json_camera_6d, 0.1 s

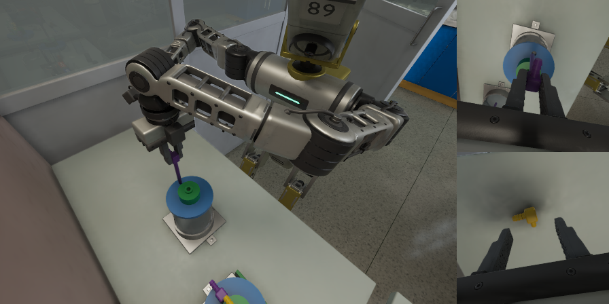R -256 -118 903, 4 67 74, 77 45 -45, 60. L -130 9 495, -3 66 75, 72 -50 47, 18. Base. Camera 684, 4 -66 -75
{"right": {"position": [-0.256, -0.118, 0.903], "rotation": [0.634, -0.587, 0.504, 0.773, 0.450, -0.448], "gripper": 0.060}, "left": {"position": [-0.130, 0.009, 0.495], "rotation": [-0.689, -0.559, 0.461, 0.724, -0.502, 0.473], "gripper": 0.018}, "base": [0.000, 0.000, 0.000]}

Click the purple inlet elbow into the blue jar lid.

{"right": {"position": [-0.260, -0.114, 0.922], "rotation": [0.607, -0.584, 0.539, 0.794, 0.475, -0.379], "gripper": 0.060}, "left": {"position": [-0.130, 0.009, 0.494], "rotation": [-0.689, -0.560, 0.461, 0.724, -0.501, 0.473], "gripper": 0.000}, "base": [0.000, 0.000, 0.000]}
